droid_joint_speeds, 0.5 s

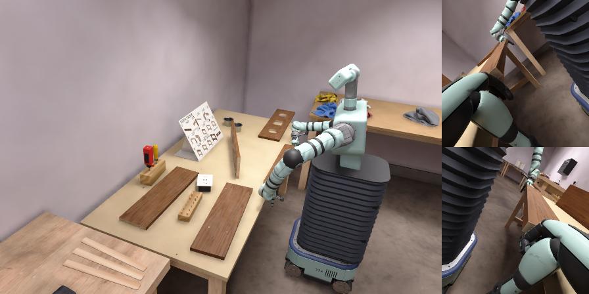R joints 10 46 -6 77 133 -109 -49, 333 -344 684, -27 27 -93, 19 96 22, 34, tips 13 -14 102, 18 35 51, 10 31 46. L joints 68 70 -119 89 0 47 26, 347 276 680, -9 -30 -95, -13 95 -29, 76, tips 13 14 102, 14 -64 90, -4 -86 100. Torso joints 209. Base. Camera 117 1752 1787, 32 -82 -47, -92 -38 4

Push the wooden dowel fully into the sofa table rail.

[-0.01, 0.00, 0.01, 0.00, 0.02, 0.00, 0.00, 0.57, 0.000, 0.000, 0.000, 0.000, 0.000, 0.000, 0.000, 0.000, 0.000, -0.03, 0.02, 0.03, 0.01, 0.02, 0.01, -0.04, 0.00, 0.000, 0.000, 0.000, 0.000, 0.000, 0.000, -0.004, -0.020, -0.006, 0.000, 0.000, 0.000, 0.000]
